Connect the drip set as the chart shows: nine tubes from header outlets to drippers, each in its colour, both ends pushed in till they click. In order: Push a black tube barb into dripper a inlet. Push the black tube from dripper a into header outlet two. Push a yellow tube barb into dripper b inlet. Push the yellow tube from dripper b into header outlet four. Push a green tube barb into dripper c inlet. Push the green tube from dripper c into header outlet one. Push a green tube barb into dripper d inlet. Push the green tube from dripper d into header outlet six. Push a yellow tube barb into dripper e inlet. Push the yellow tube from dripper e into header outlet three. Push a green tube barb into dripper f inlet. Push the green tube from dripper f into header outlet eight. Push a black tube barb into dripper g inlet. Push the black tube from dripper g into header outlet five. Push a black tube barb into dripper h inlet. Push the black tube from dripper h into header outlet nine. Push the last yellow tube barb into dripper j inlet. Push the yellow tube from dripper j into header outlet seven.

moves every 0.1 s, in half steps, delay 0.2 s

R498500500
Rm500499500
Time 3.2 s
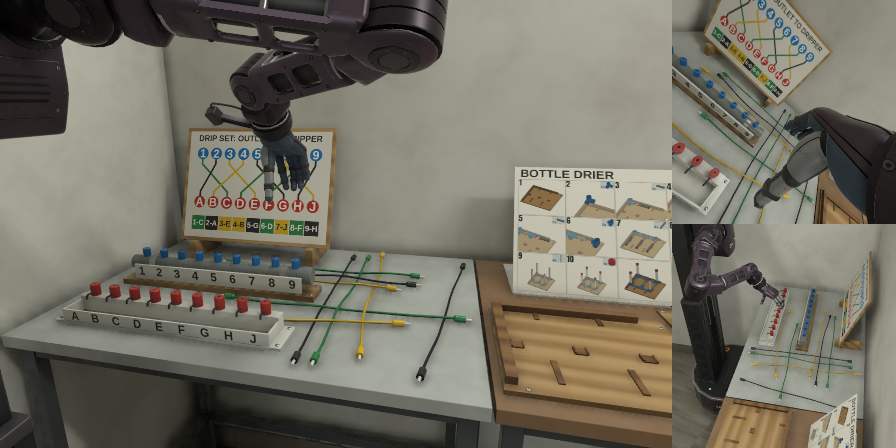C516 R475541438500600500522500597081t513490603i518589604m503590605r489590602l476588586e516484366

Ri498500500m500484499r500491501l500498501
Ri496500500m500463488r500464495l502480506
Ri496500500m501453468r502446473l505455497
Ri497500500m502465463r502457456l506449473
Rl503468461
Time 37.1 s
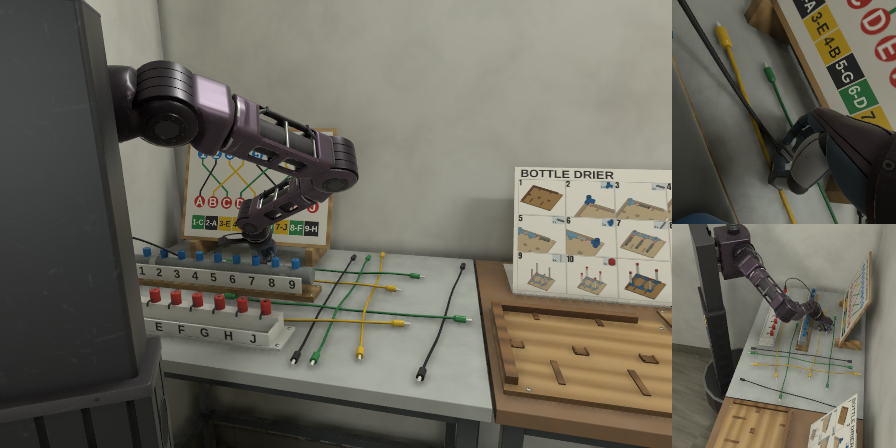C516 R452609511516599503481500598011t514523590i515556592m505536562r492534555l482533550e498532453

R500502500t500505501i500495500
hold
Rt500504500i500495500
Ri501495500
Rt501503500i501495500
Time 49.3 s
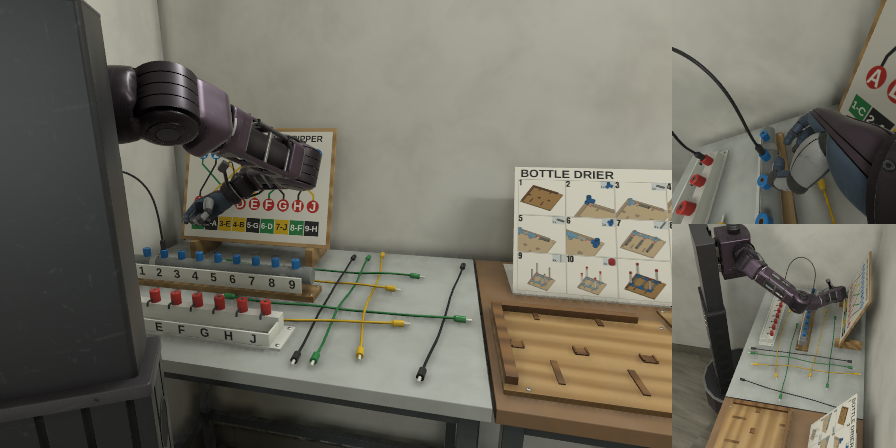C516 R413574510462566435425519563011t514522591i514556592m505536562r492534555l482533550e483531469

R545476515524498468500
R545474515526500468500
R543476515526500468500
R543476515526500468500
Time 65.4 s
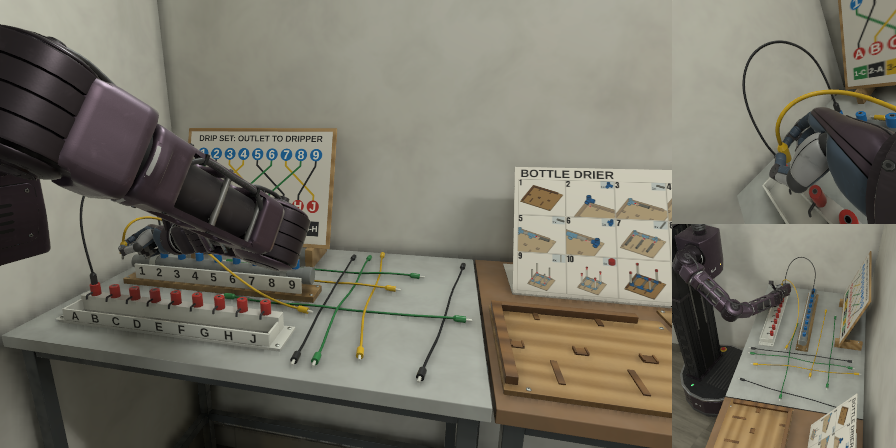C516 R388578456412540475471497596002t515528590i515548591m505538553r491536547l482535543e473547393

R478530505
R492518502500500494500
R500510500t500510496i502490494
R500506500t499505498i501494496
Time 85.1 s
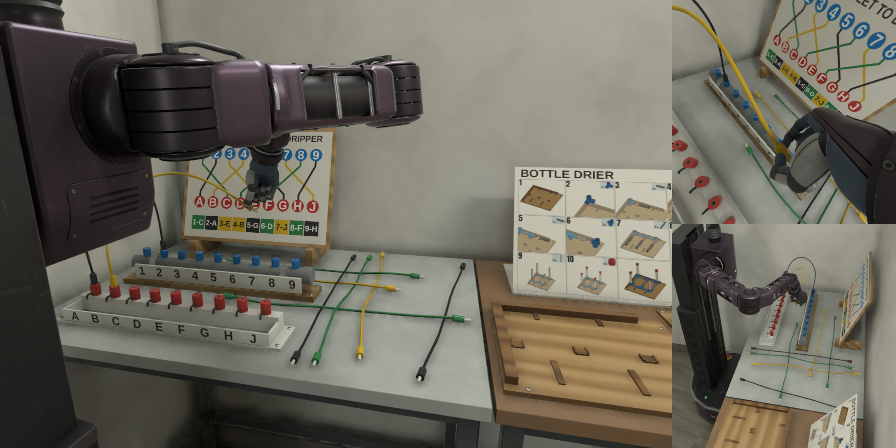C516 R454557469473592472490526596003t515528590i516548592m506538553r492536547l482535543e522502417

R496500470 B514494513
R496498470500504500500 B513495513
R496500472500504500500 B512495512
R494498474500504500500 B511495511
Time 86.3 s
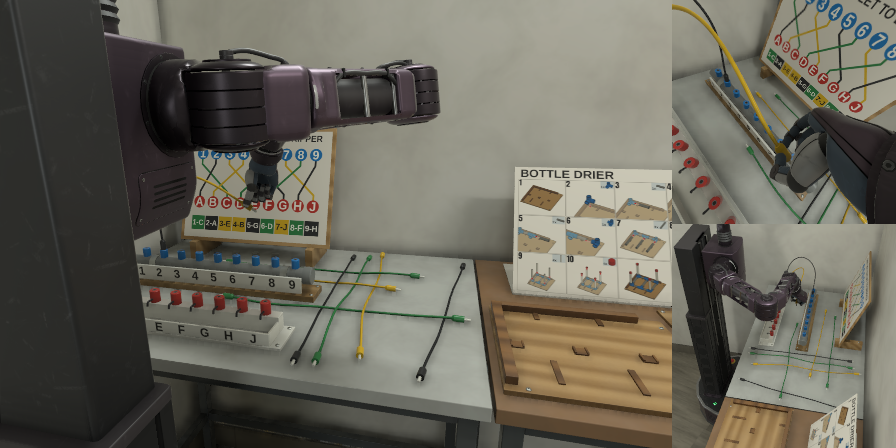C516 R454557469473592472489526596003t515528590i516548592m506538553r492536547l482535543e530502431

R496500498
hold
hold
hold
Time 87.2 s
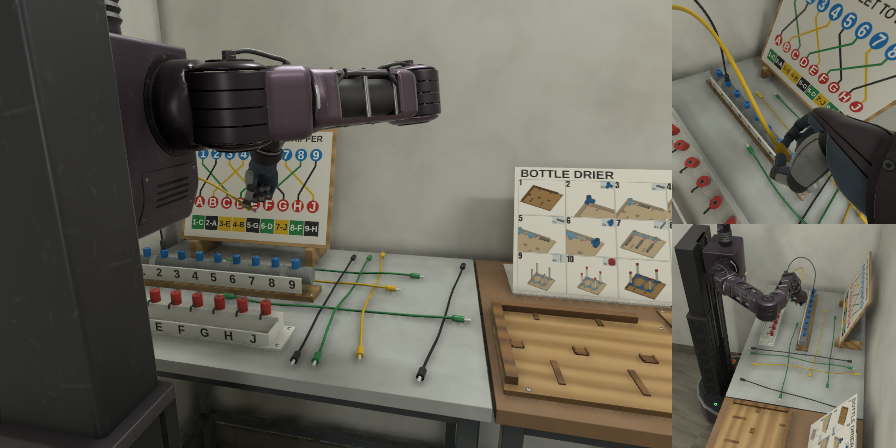C516 R454557469473592472489526596003t515528590i516548592m506538553r492536547l482535543e530502431

R498498500e502512496
Re502514496
Re500516496
Re500516496
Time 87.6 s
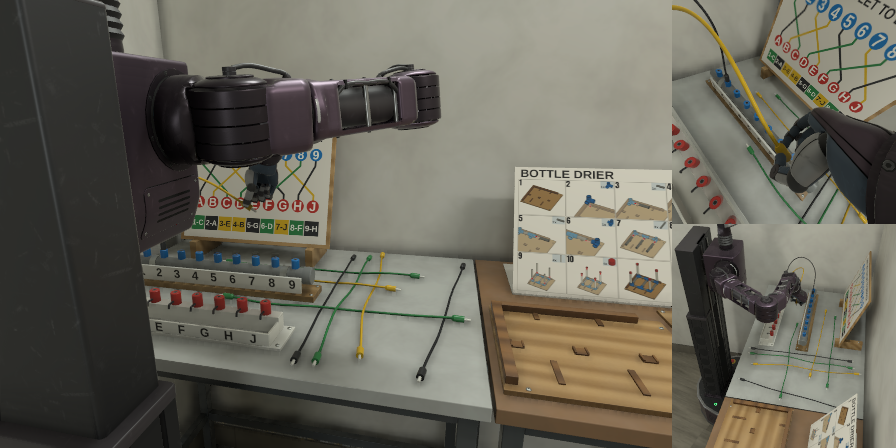C516 R454556469473592472489526596003t515528590i516548592m506538553r492536547l482535543e530505431

Re500518496
Re500518496
Re500516496
R496500498e500514496
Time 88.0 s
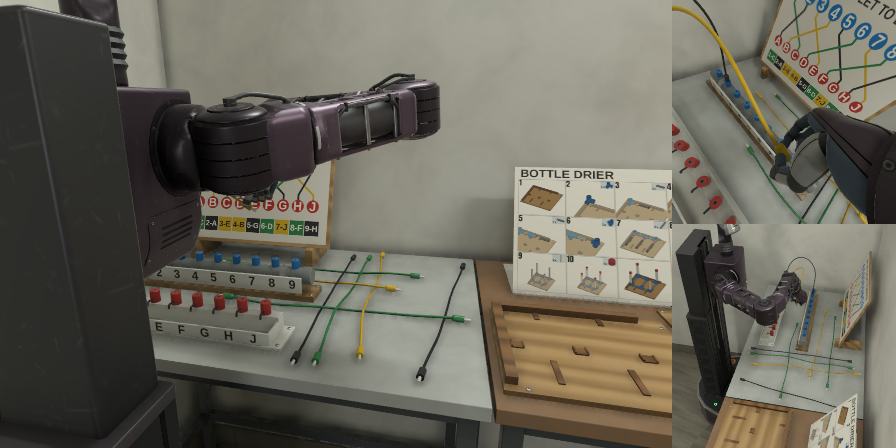C516 R454557469473592472489526596003t515528590i516548592m506538553r492536547l482535543e530508430

Re498510498
hold
R498500500
hold
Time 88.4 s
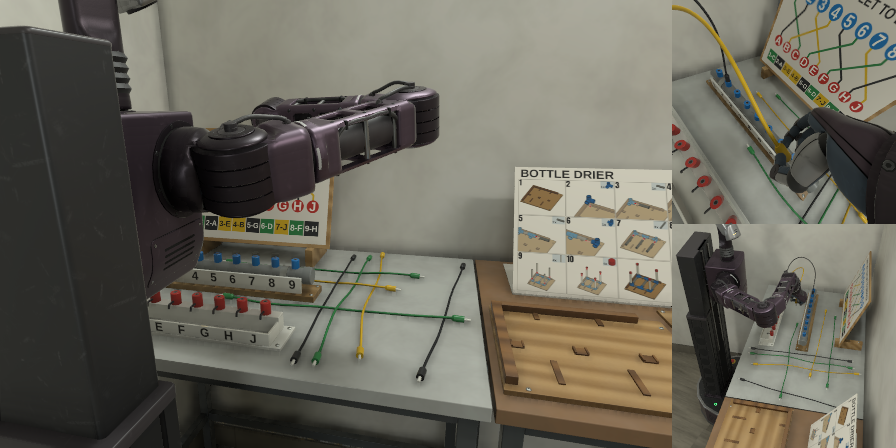C516 R453556469473592472489526596003t515528590i516548592m506538553r492536547l482535543e530510430

hold
hold
R481486513497492514500
R462472526496486526500
R452464533494482534500
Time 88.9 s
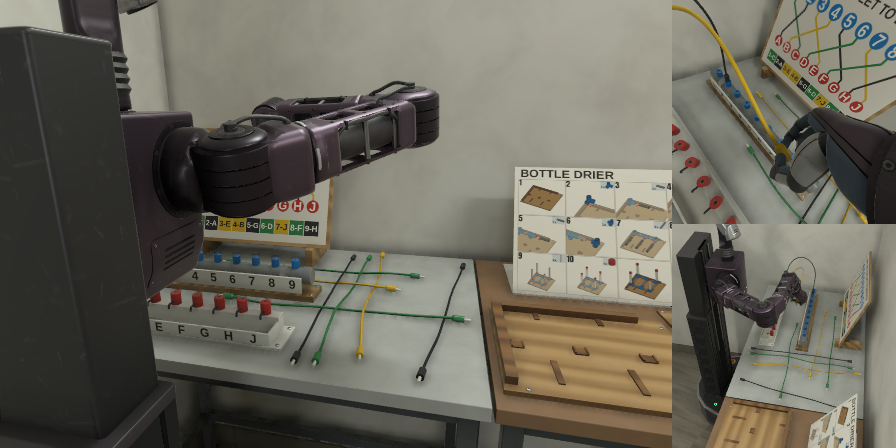C516 R451555470468590470484527595003t515528590i516548592m506538553r492536547l482535543e530511430

R452466531494482534500t502508497i501493496
R452466531494482534500t502509496i501492495
R454466531494482534500t502510495i501490494
R452466533494482536500t501509495i501492495
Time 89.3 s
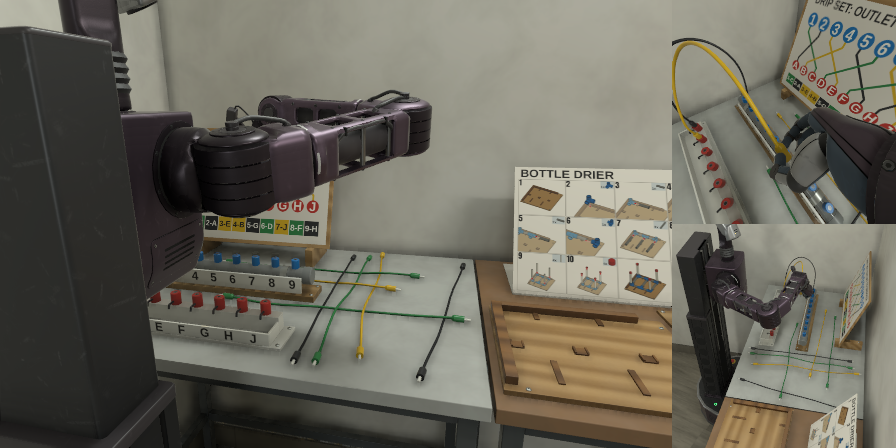C516 R441547477452579460466525591002t516528590i515548592m506538553r492536547l482535543e527515435

R452466533494482536500t501510495i502491495
R452470531494482534500t501512494i502490494
R452478531494482534500t501513493i503488493
R454504529496484532500
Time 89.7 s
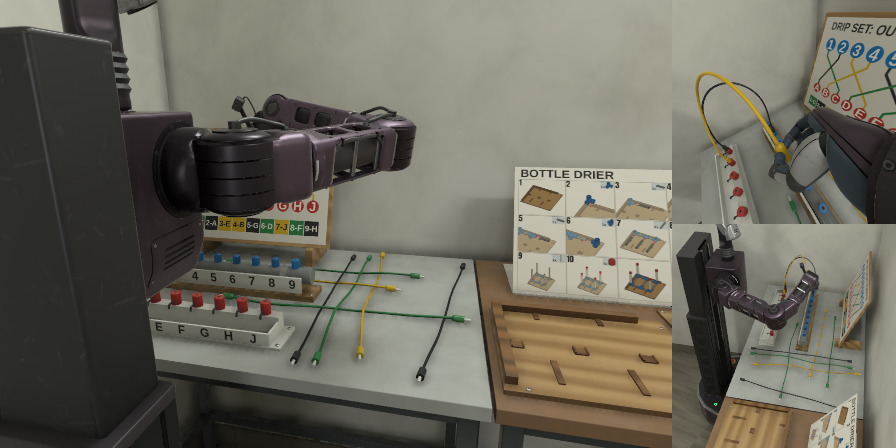C516 R432541483442565451450519585002t516528590i515548592m506538553r492536547l482535543e520523442

R456532527496484532500
R457566525494484530500
R459590523494484530500t500512494i502489494
R463600518496486526500t500511495i502490495e444588507
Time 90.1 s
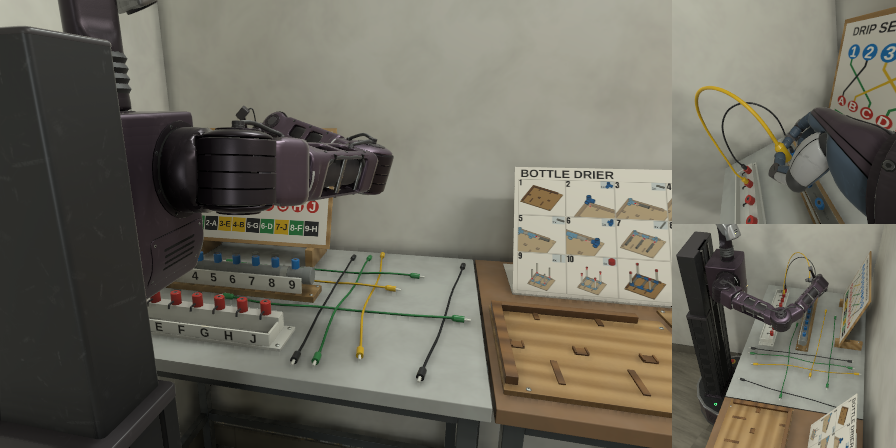C516 R422548489435546440436508576002t516528590i515548592m506538553r492536547l482535543e510538447

R471598514497490520500t501512494i502489493
R480590507499494512500t502513493i500487491
R488584503500496506500i502487492
R494574500i503488492
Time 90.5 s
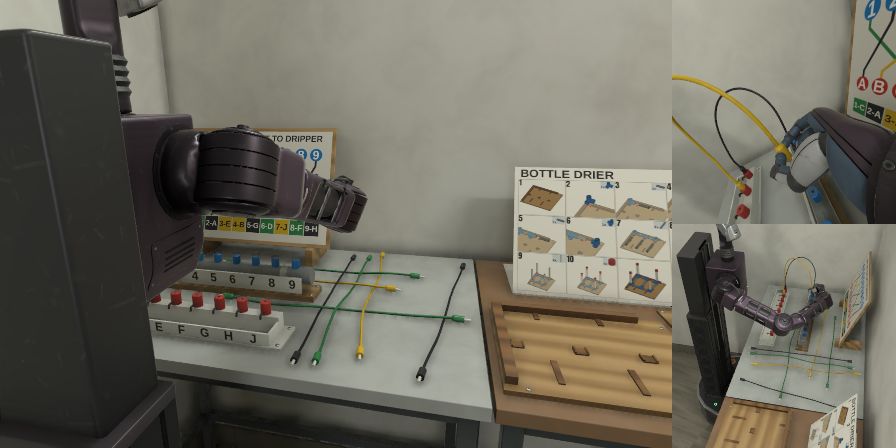C516 R417568492434536434430500571002t516528590i515548592m506538553r492536547l482535543e499554448

R496560500500500500500
R498540498
R498522498t501512494i502489493
R498510498t501508497i502493496
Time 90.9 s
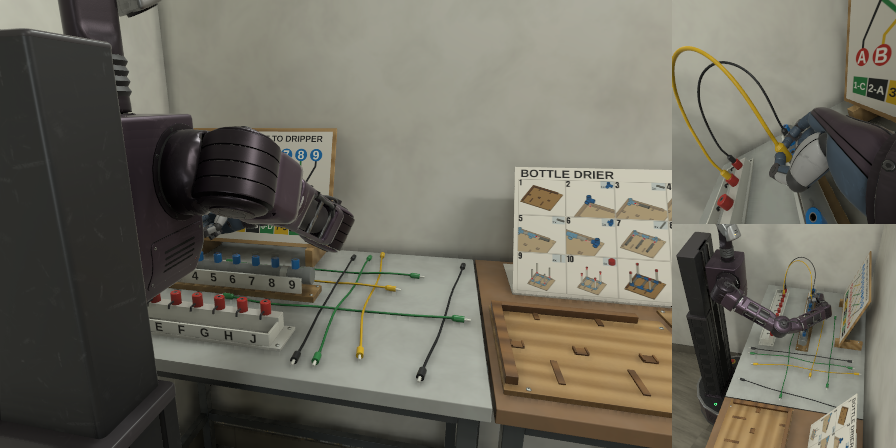C516 R417579492434535434430500571002t516528590i515548592m506538553r492536547l482535543e494561446

R498506498t500505498i500494497
R498504498i498494496
Rt501506497
Ri501494497
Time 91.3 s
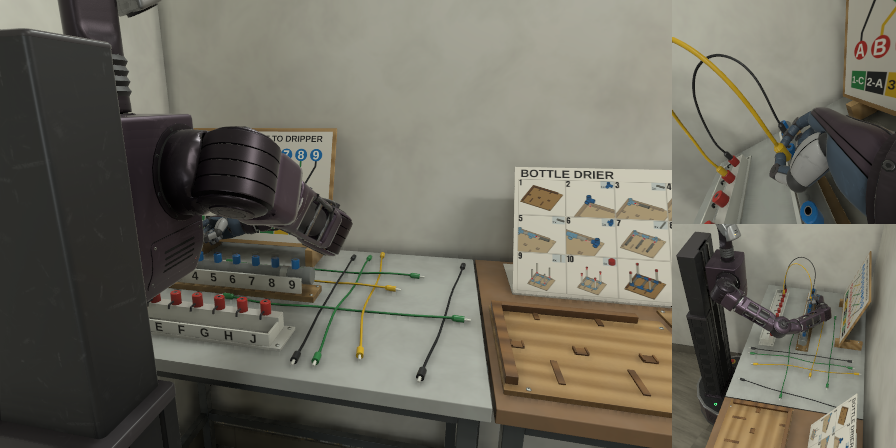C516 R417580492434536434430500571003t515528591i515548592m506538553r492536547l482535543e494561446

hold
hold
hold
R498498500
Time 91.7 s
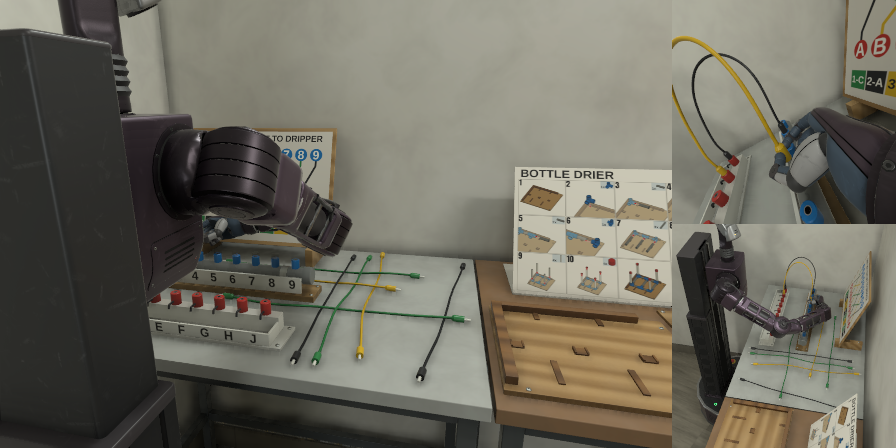C516 R417580492434536434430500571003t516528590i515548592m506538553r492536547l482535543e494561446

hold
R498498498
hold
hold
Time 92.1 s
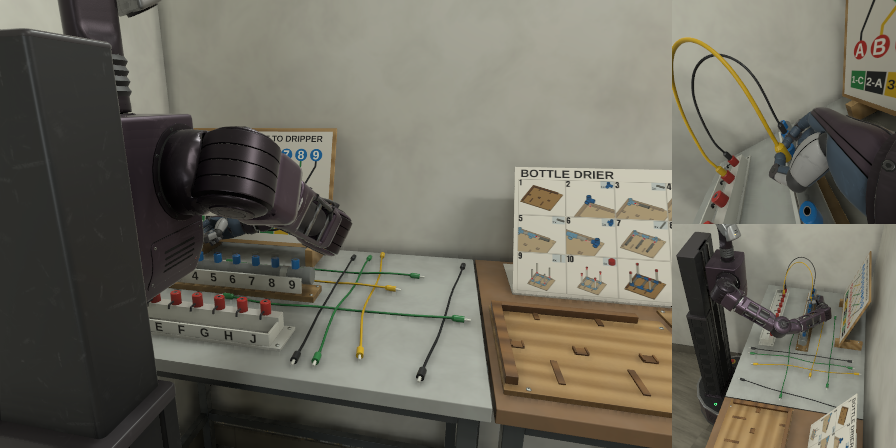C516 R417580492434536434430500571003t516528590i515548592m506538553r492536547l482535543e494561446

hold
hold
hold
hold
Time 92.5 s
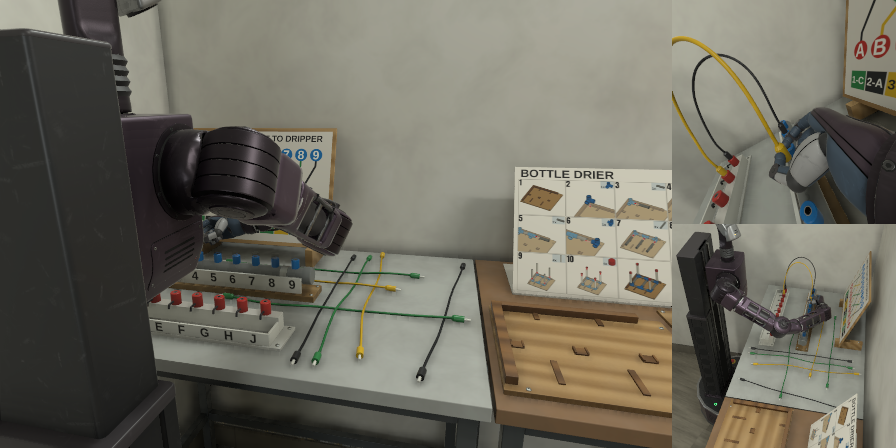C516 R417580492434536434430500571003t516528590i515548592m506538553r492536547l482535543e494561446

R500506500501500510500
R500512500501500520500
R498516500499500518500
R498514500
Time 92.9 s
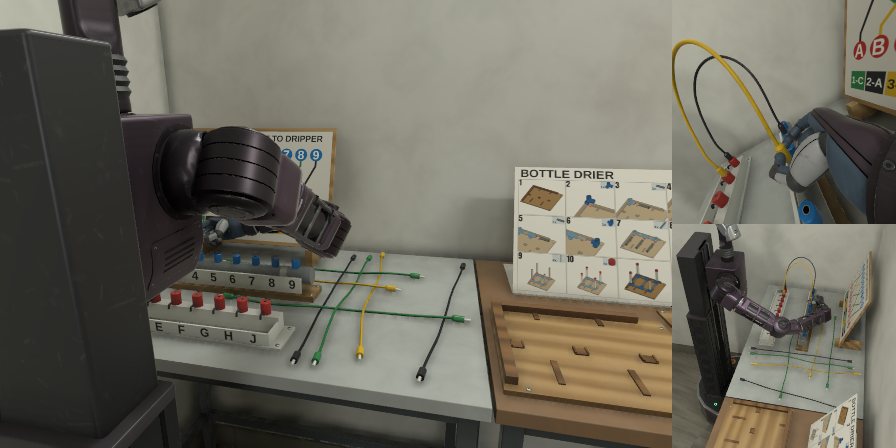C516 R417581492431531434430495571003t516528590i515548592m506538553r492536547l482535543e492564445

R498512498
R498514498
R500512498
R500510498t499507497
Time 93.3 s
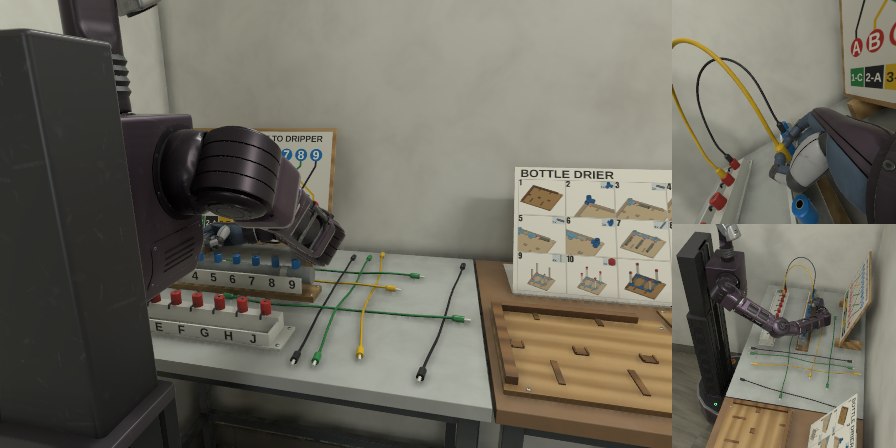C516 R417584492430528434430493571003t516528590i515548592m506538553r492536547l482535543e490566445

R500508496t499508496i501492496
Rt499510496i502491495
R500506498t500511495i502490494
Rt500512494i502488493
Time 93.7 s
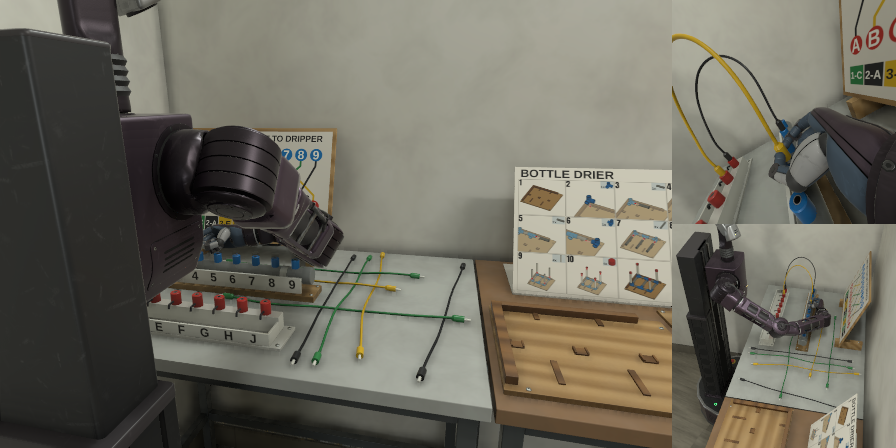C516 R417585492430528434430493571002t516528590i515548592m506538553r492536547l482535543e490566445

Rt500513493i502487492
Ri502487492
hold
hold
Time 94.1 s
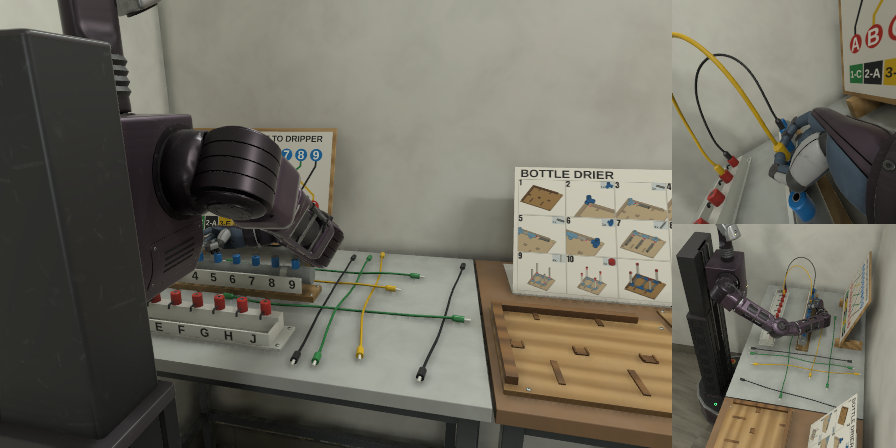C516 R418585492430528434430493571002t516528590i518548592m506538553r492536547l482535543e490566445

hold
hold
R500498500t501519489i503483488
R502494498t502520487i504481486
Rt502521486i504480485
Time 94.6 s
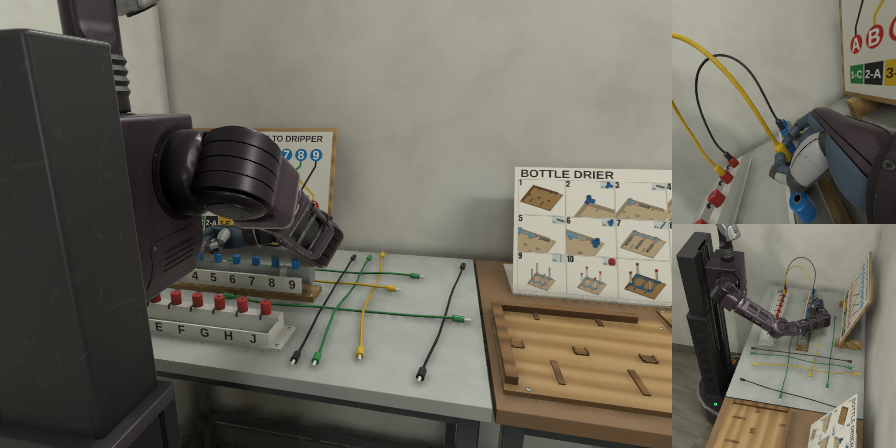C516 R417585492430528434430493571002t516528590i516548592m506538553r492536547l482535543e490566445

Rt502520488i504481487
R500500500t503521486i505480484
R500502500
R500506500t503519488i505481486
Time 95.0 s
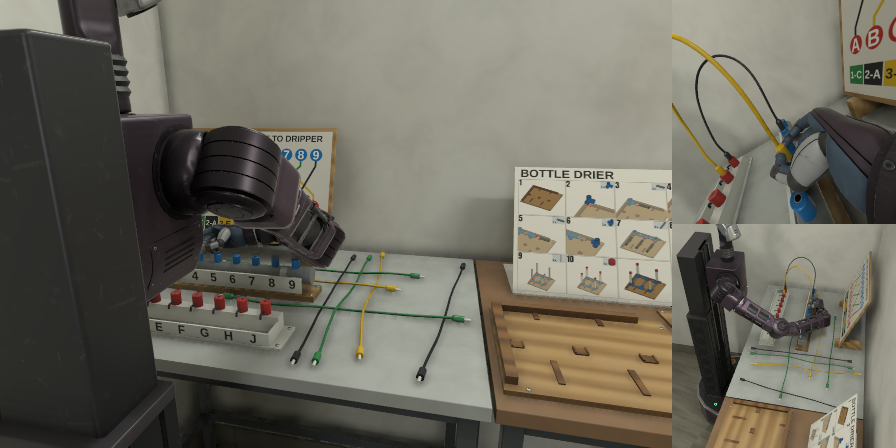C516 R418584492430528434430493571002t515529591i515548593m506538553r492536547l482535543e490566444

R500510500t503520487i505480485
R500512500t503521486i505479484e502496500
R500514498t502521486e502498500
R502514498
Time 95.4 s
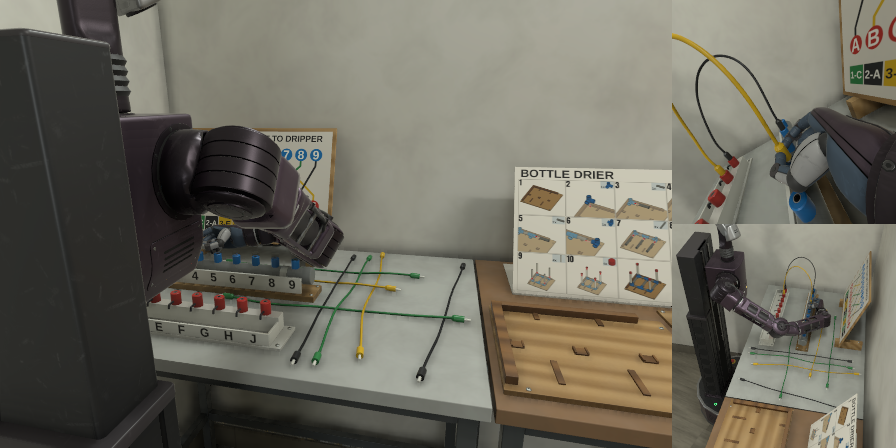C516 R417585492430528434430493571002t516529591i515548593m506538553r492536547l482535543e490566445

R502516498500500498500
R500518498
R500518498
R500518500
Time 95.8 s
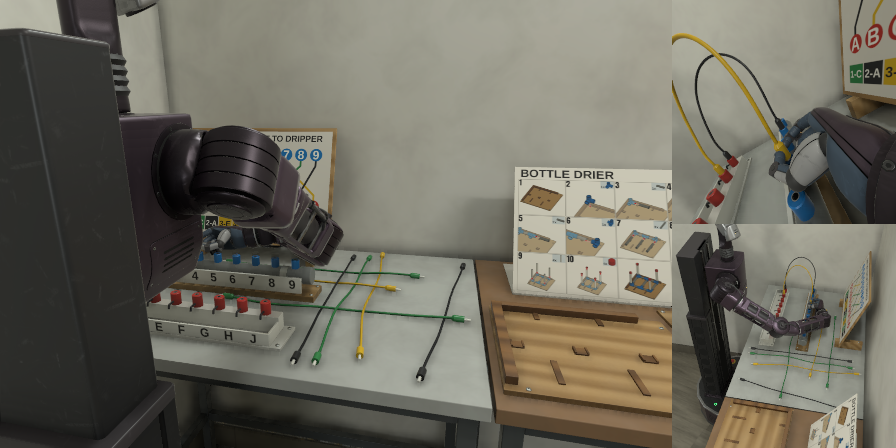C516 R417586492430529434430492571001t517529590i516549593m506538553r492536547l482535543e489566445

hold
R500510498
hold
hold
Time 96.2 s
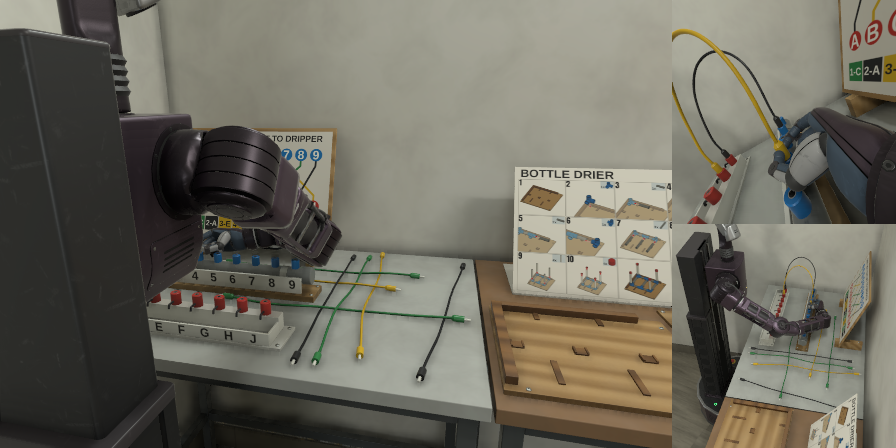C516 R417587492430529434430492571001t518529590i516549592m506538553r492536547l482535543e489566445

hold
hold
Rt499520487
hold
hold
R500504500
R498496500
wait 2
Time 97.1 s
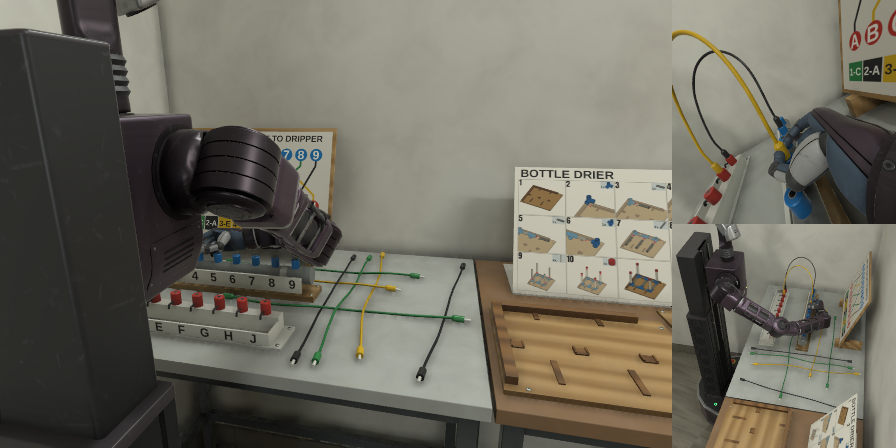C516 R417586492430529434430493571001t516529591i515548592m506538553r492536547l482535543e489566445

Rt500519488i505480485
Rt499518489i504481486
Rt499512493i503487491
Rt500504498i501495498
Rt501499500i500501500
Rt501497500i500503500
Rt500495500i499505500
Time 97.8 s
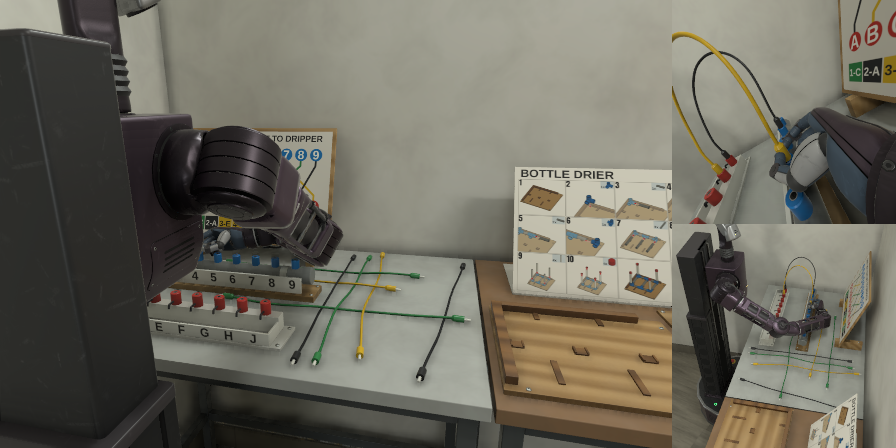C516 R417586492430529434430493571003t516528591i515549593m506538553r492536547l482535543e489566445

Rt499492501i499508499m500499504r500499504l500499503
R498498498t498496500i499506499m500500505r500499503l500499502
Ri500503499m500500506r500498506l501498505
Rt499501499m500500505r500500503l500500503
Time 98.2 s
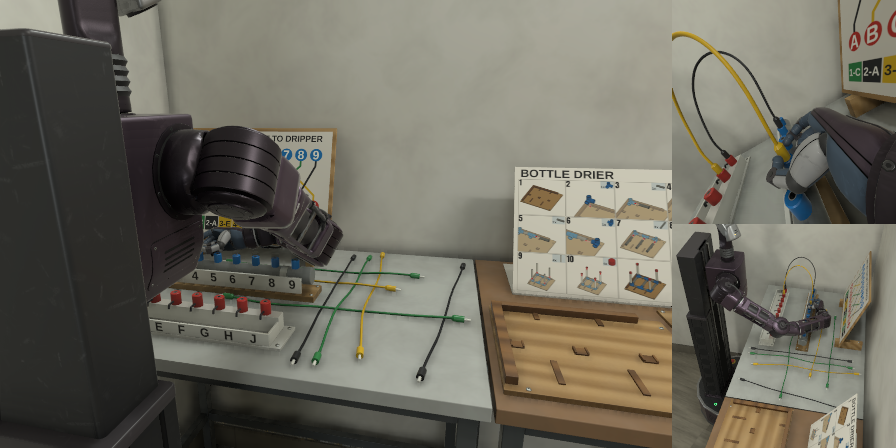C516 R417586492430529434430493571013t515521591i514557592m506537557r492535550l481534545e489566445

R498500498m500499504r500501503
Rr500500502l500500501
Rm500500502r500499502l500500501
Rr500499502l501499502
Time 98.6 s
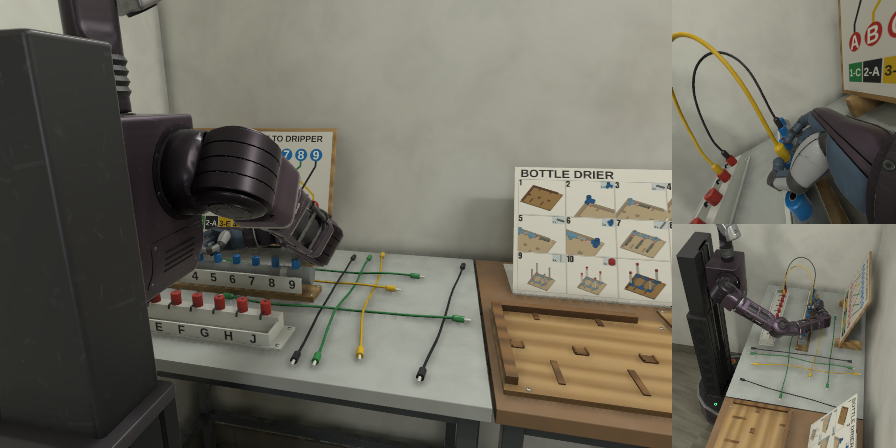C516 R417586492430529434430493571012t515522591i514557592m506536561r492535554l482534548e489566445

R502498500
R515488511500500498500
R529478522502502496500
R541474522503504490500
R549476515505504484500
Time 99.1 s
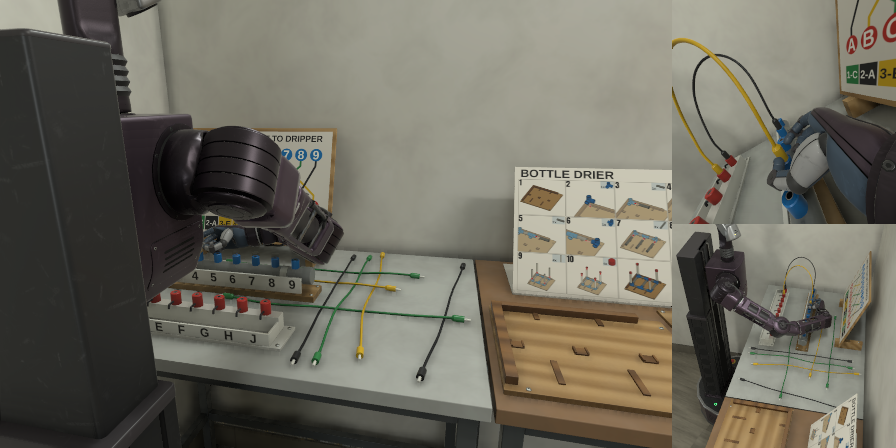C516 R422584495430531435430494572012t515522591i514557592m506537562r492534556l482533550e490564446

R559482508509506475500
R566490504512506467500
R568496500512508463500
R570498500512508463500e563454486
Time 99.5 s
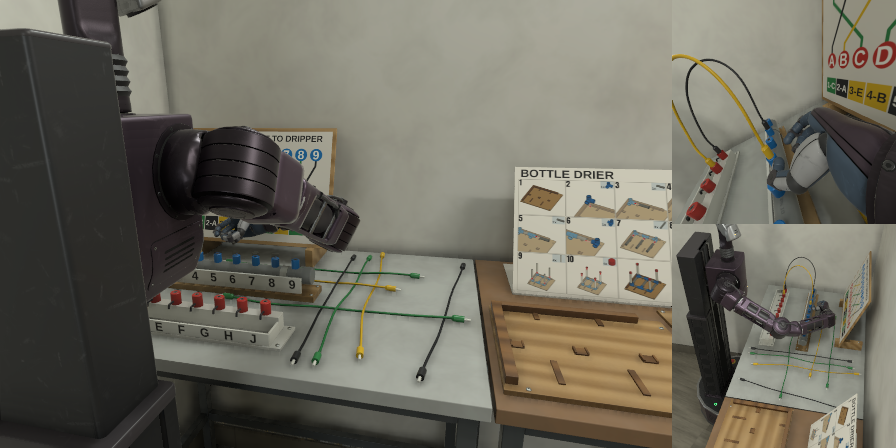C516 R433581497434545440433501574012t515522591i514557592m506537562r492534556l482533550e501558445

R568498500512508463500
R568498502512508463500
R568498500512508463500
R568498500512508463500
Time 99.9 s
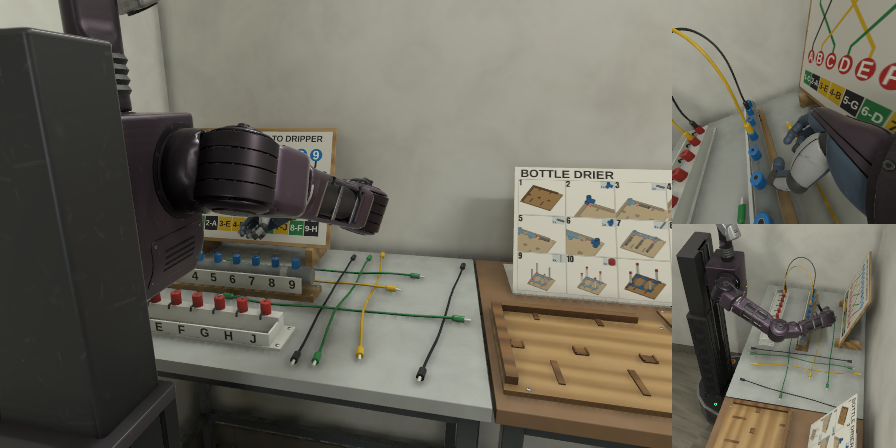C516 R448582498445566448439512579012t515522591i514557592m506537562r492534556l482533550e513549442

R568498500512508463500
R562500500510508465500
R538498500507504478500
R512498499
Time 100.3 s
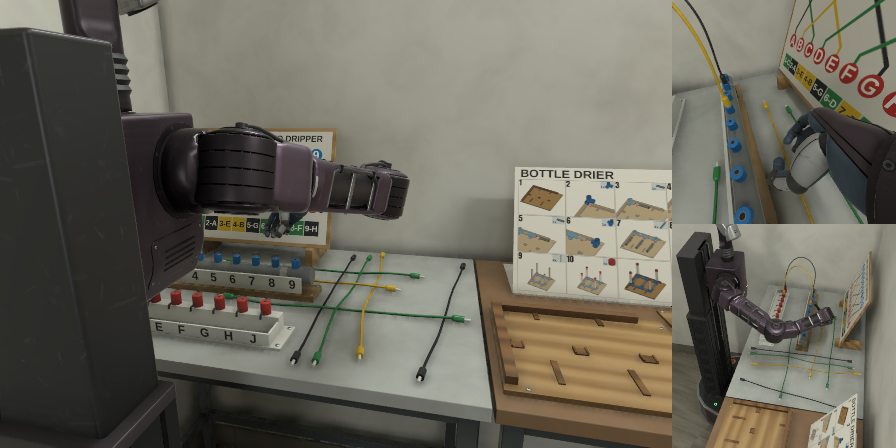C516 R463582499461582457448520583012t515522591i514557592m506537562r492534556l482533550e521541438

hold
hold
hold
hold
R498494498e502490500
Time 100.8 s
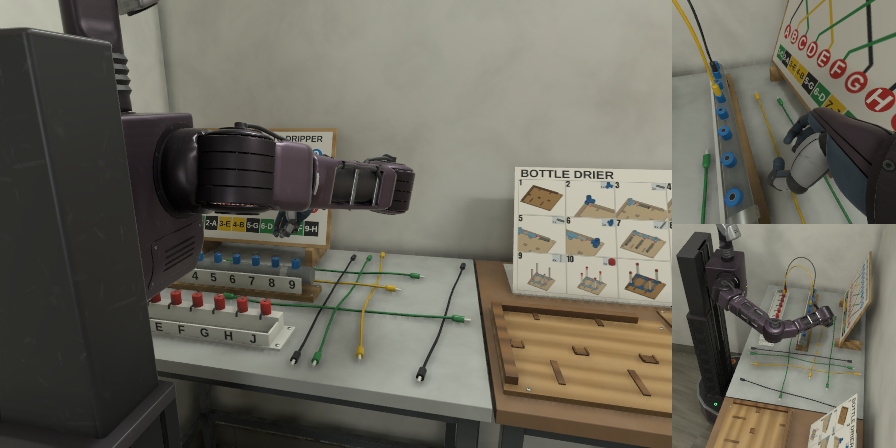C516 R465582499464583458449520584012t515522591i514557592m506537562r492534556l482533550e522540438

R498482500e502478500
R498466500e502466500
R498452498e502458500
R498452498e502458500
R498462498e500464500
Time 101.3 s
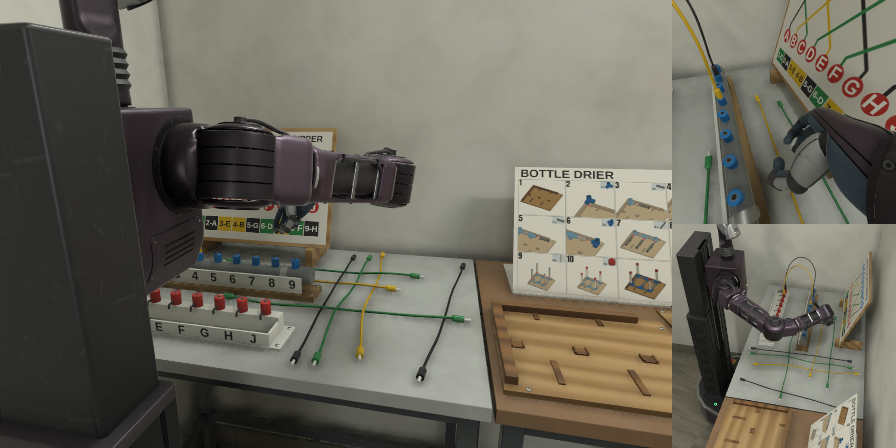C516 R465578499464583458449520584012t515522591i514557592m506537562r492534556l482533550e522534438

R498466498e500466500
R498464500e500464500
R498466498e500466500
R496462498e500464498
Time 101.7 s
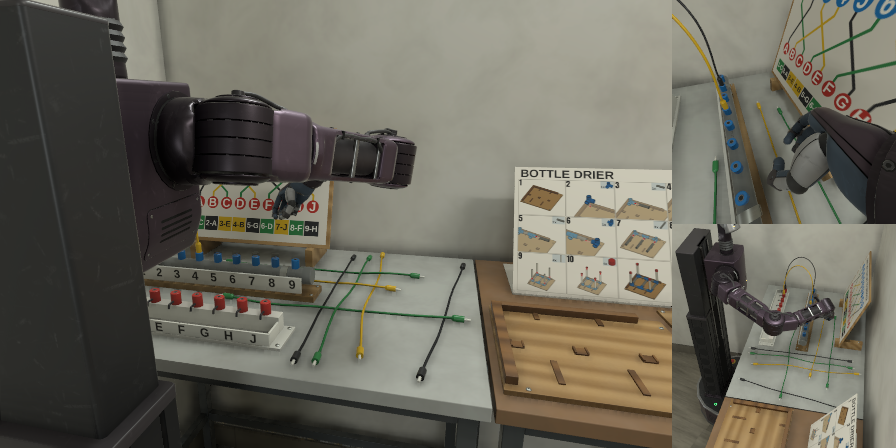C516 R465569499464583458449520584012t515522591i514557592m506537562r492534556l482533550e522526438

R498466498e500464498
R498480498e498474500
hold
hold
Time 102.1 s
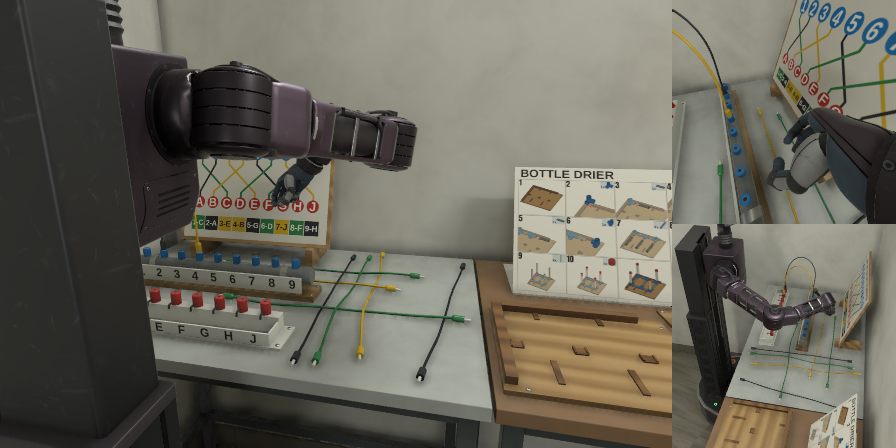C516 R465562499464583458449520584012t515522591i514557592m506537562r492534556l482533550e522519438

hold
hold
hold
B494499494
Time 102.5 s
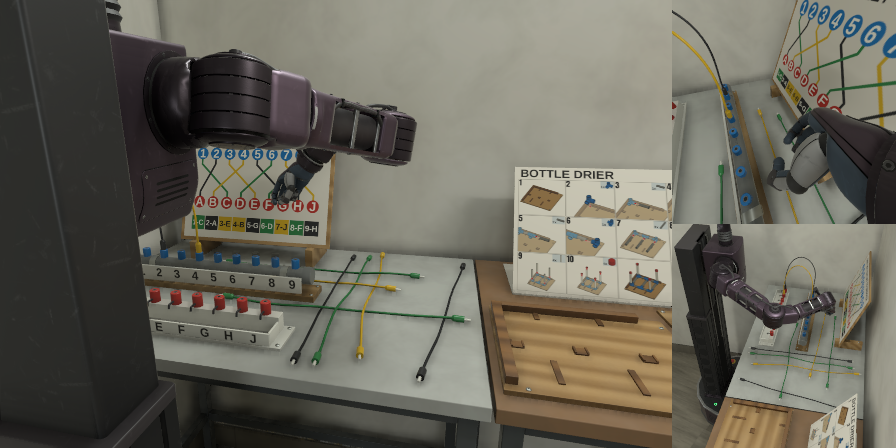C516 R465562499464583458449521584012t515522591i514557592m506537562r492534556l482533550e522519438

B482497479
B466496461
B453495447
B445494439
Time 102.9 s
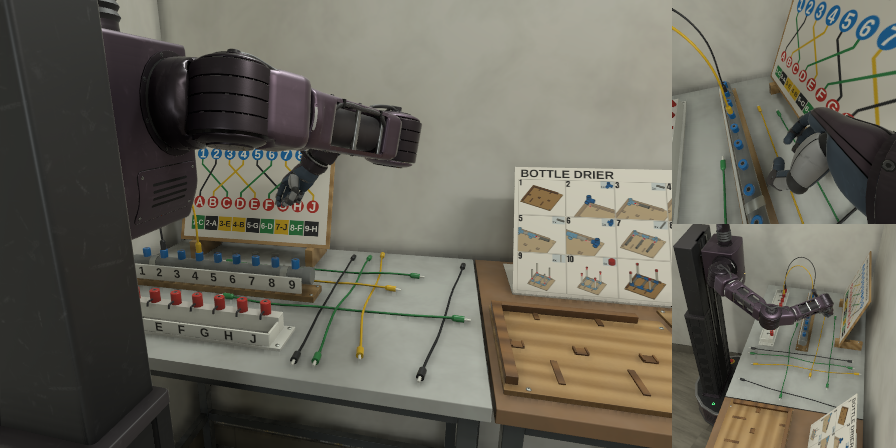C516 R471563491462583459454521586012t515522591i514557592m506537562r492534556l482533550e525519425

B444493438
B451494445
B463496458
B479498475
